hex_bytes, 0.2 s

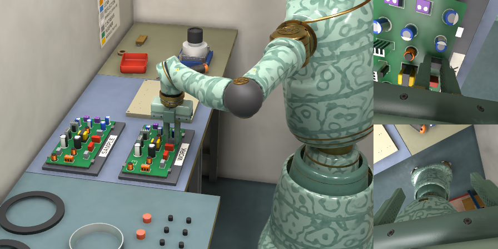R 173 652 2010, 0 100 0, 39 0 92, 110. L -34 934 1511, 0 100 0, 98 0 -19, 16. Base. Camera 953, 0 51 86, 100 -1 0

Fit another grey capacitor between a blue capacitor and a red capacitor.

8008008008008008000008008007FC7F97FA80AB87800800800
